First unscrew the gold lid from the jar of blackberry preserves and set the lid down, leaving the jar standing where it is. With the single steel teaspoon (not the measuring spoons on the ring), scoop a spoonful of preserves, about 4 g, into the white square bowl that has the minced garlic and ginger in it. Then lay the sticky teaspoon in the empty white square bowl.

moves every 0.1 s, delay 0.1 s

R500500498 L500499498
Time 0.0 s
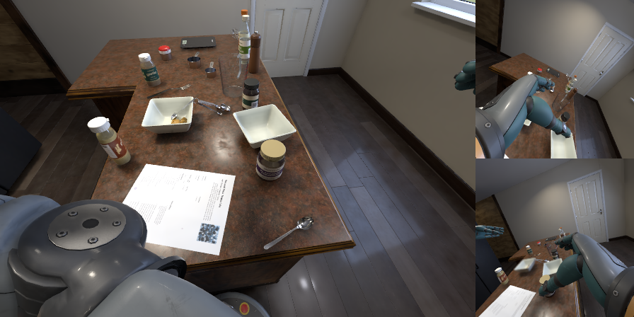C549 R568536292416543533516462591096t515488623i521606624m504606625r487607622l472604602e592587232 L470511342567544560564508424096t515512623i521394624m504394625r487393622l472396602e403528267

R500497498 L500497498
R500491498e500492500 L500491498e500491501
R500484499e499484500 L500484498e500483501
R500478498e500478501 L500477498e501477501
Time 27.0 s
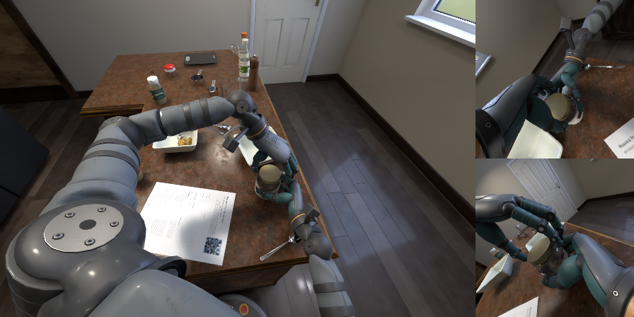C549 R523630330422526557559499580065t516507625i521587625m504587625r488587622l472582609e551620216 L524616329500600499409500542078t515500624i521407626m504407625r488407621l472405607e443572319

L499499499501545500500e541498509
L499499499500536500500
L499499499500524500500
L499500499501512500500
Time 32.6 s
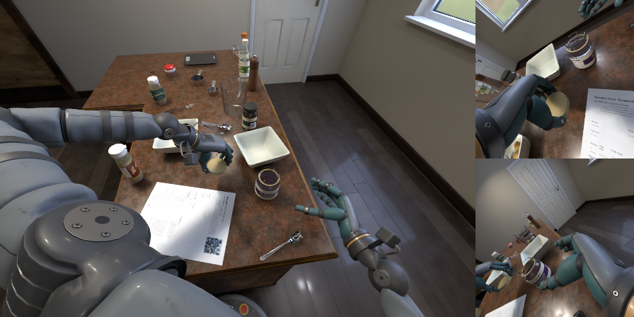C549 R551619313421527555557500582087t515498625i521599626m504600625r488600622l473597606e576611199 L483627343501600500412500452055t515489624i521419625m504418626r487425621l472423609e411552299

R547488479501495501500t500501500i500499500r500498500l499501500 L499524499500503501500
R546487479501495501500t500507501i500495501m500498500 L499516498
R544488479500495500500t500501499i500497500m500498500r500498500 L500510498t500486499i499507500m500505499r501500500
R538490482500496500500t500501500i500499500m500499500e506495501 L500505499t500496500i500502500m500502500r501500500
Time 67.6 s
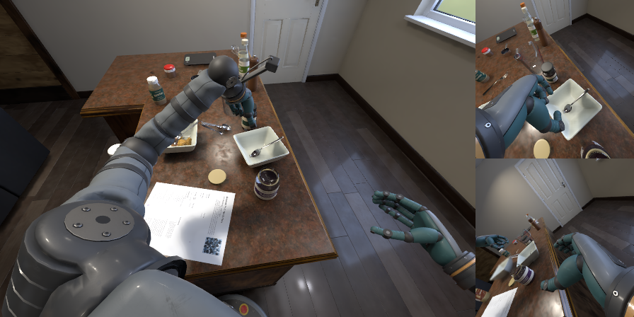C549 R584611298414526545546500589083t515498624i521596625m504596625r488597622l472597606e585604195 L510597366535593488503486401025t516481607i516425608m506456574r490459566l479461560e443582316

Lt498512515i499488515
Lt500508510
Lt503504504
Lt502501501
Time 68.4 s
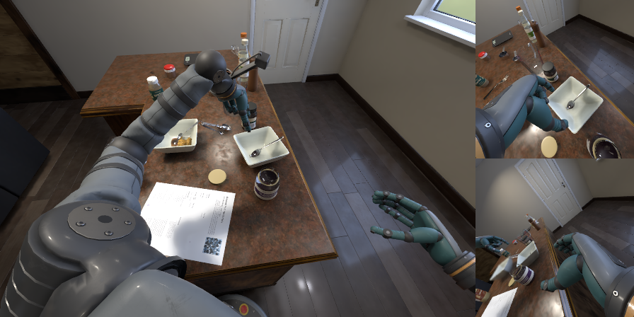C549 R584611298414526545547500589083t515498624i521596625m504596625r488597622l472597606e585604195 L507595364534593486498486401049t516497624i515409625m506456574r490459566l479461560e440581315

hold
hold
hold
hold
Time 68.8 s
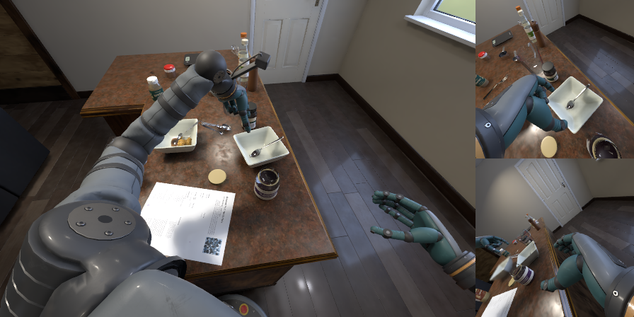C549 R584611298414526545547500589083t515498624i521596625m504596625r488597622l472597606e585604195 L507595364534593486498486401049t515497624i515409625m506456574r490459566l479461560e440581315

hold
hold
hold
hold
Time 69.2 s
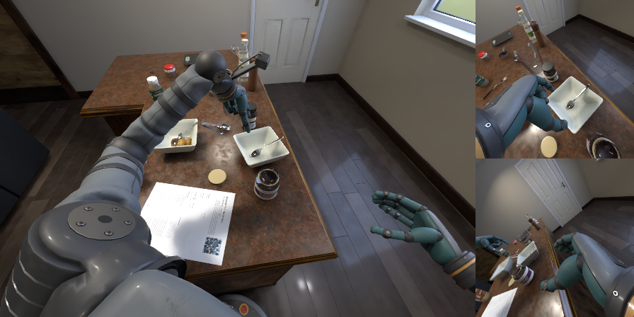C549 R584611298414526545547500589083t515498624i521596625m504596625r488597622l472597606e585604195 L507596364534593486498486401049t515497624i515409625m506456574r490459566l479461560e440581315

hold
hold
hold
hold
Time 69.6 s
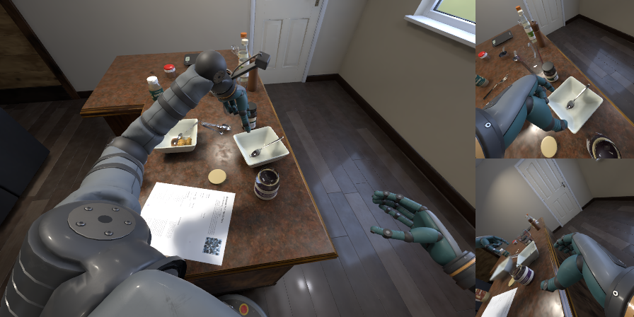C549 R584611298414526545547500589083t515498624i521596625m504596625r488597622l472597606e585604195 L507595364534593486498486401049t515497624i515409625m506456574r490459566l479461560e440581315

hold
hold
hold
hold
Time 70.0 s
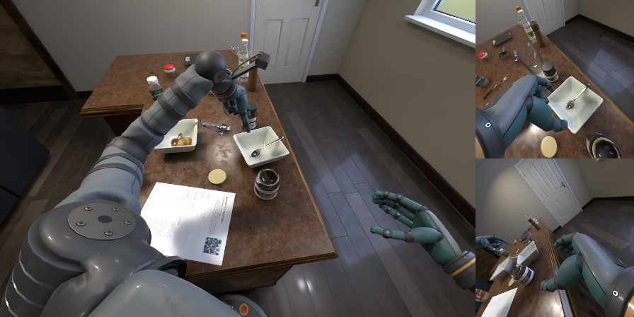C549 R584611298414526545547500589083t515498624i521596625m504596625r488597622l472597606e585604195 L507595364534593486498486401049t515497624i515409625m506456574r490459566l479461560e440581315

done
